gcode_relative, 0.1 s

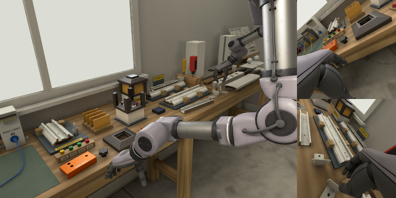R 308 -609 827, 0 0 -100, 93 36 0, 20, tips 15 29 125, 22 64 125, 5 64 125, -11 40 66, -27 37 60. L 356 355 746, 0 0 -100, -100 0 0, 96, tips 15 12 123, 26 -105 124, 5 -106 125, -16 -106 122, -40 -102 103. Base. Camera -19 795 1264, 50 -78 -37, -85 -53 -4

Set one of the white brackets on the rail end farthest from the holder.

T1 G91 G1 X-0.4 Y-0.2 Z-3.7 A0.0 B0.0 C-0.7 S19.8
